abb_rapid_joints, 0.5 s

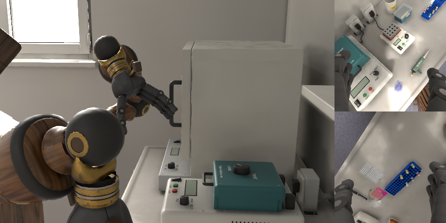R joints 103 -23 14 6 -116 -65, 678 35 266, -1 0 -100, 0 100 0, 126, tips 0 -75 145, 23 74 147, 0 74 147, -23 74 147. L joints 66 107 135 -65 100 -59, 308 393 385, 65 10 -75, -8 -98 -20, 126, tips 0 76 145, 23 -74 147, 0 -74 147, -23 -74 147. Torso joints 663. Camera 1117 -201 653, -75 62 -24, 63 77 0
T_ROB_R: MoveAbsJ [102.9,-22.9,14.2,5.5,-116.3,-65.1], vmax, fine, tool0;
T_ROB_R: g_MoveTo 126.1;
T_ROB_R: Set_thumb [0.0,-75.3,145.1];
T_ROB_R: Set_index [23.0,73.6,146.7];
T_ROB_R: Set_middle [0.0,73.6,146.7];
T_ROB_R: Set_ring [-23.0,73.6,146.7];
T_ROB_L: MoveAbsJ [65.8,107.0,134.9,-64.9,100.1,-58.8], vmax, fine, tool0;
T_ROB_L: g_MoveTo 126.1;
T_ROB_L: Set_thumb [0.0,75.7,144.9];
T_ROB_L: Set_index [23.0,-74.1,146.5];
T_ROB_L: Set_middle [0.0,-74.1,146.5];
T_ROB_L: Set_ring [-23.0,-74.1,146.5];
Set_torso [662.5];

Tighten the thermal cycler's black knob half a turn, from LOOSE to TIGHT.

T_ROB_R: MoveAbsJ [103.0,-23.1,16.0,5.7,-117.5,-65.1], vmax, fine, tool0;
T_ROB_L: MoveAbsJ [63.4,114.9,133.5,-61.6,94.2,-62.4], vmax, fine, tool0;
Set_torso [611.9];
